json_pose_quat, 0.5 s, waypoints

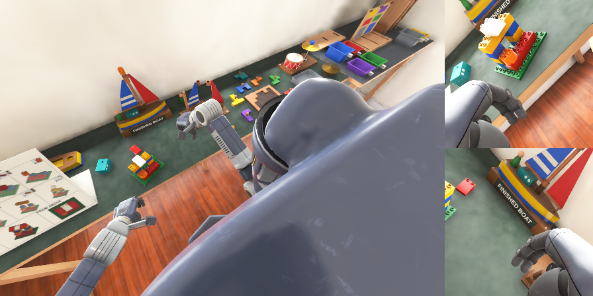R 464 -245 143, 3 1 -100, 99 10 3, 43, tips 15 18 124, 24 76 125, 6 76 125, -10 40 66, -21 39 60. L 379 99 45, 0 0 -100, -91 42 0, 42, tips 15 -18 124, 24 -75 125, 6 -76 125, -10 -41 66, -21 -39 60. Base. Camera 78 -48 725, 34 -37 -87, -73 -68 0
{"right": {"position": [0.464, -0.245, 0.143], "rotation": [0.007, 0.669, 0.743, 0.015], "gripper": 0.043, "thumb": [0.015, 0.018, 0.124], "index": [0.024, 0.076, 0.125], "middle": [0.006, 0.076, 0.125], "ring": [-0.010, 0.040, 0.066], "little": [-0.021, 0.039, 0.060]}, "left": {"position": [0.379, 0.099, 0.045], "rotation": [0.002, -0.538, 0.843, 0.000], "gripper": 0.042, "thumb": [0.015, -0.018, 0.124], "index": [0.024, -0.075, 0.125], "middle": [0.006, -0.076, 0.125], "ring": [-0.010, -0.041, 0.066], "little": [-0.021, -0.039, 0.060]}, "base": [0.000, 0.000, 0.000]}

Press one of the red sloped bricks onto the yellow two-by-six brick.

{"right": {"position": [0.425, -0.323, 0.112], "rotation": [0.003, 0.421, 0.907, 0.014], "index": [0.023, 0.076, 0.125]}, "left": {"position": [0.379, 0.099, 0.044], "rotation": [0.001, -0.539, 0.842, -0.001], "index": [0.023, -0.075, 0.125], "little": [-0.022, -0.039, 0.059]}}
